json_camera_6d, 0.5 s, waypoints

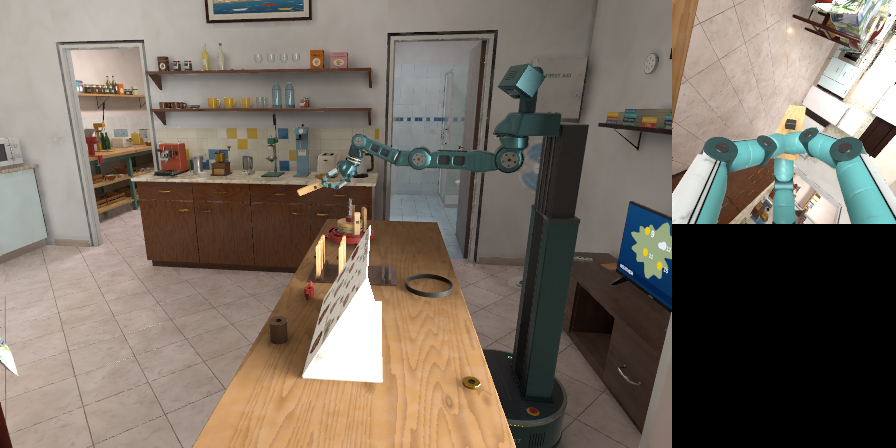R -51 -181 1856, -83 49 25, -53 -84 -9, 4, tips 0 -5 148, 6 3 148, -16 9 152. Base. Camera 635, 0 -96 -28
{"arm": {"position": [-0.051, -0.181, 1.856], "rotation": [-0.168, 0.205, -0.964, -0.528, -0.844, -0.087], "gripper": 0.004, "thumb": [0.000, -0.005, 0.148], "index": [0.006, 0.003, 0.148], "middle": [-0.016, 0.009, 0.152]}, "base": [0.000, 0.000, 0.000]}

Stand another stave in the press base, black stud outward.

{"arm": {"position": [0.025, -0.237, 1.978], "rotation": [0.485, 0.596, -0.640, -0.462, -0.446, -0.766], "gripper": 0.031, "thumb": [0.000, 0.018, 0.131], "index": [-0.022, -0.013, 0.120], "middle": [0.024, -0.014, 0.117]}, "base": [0.000, 0.000, 0.000]}
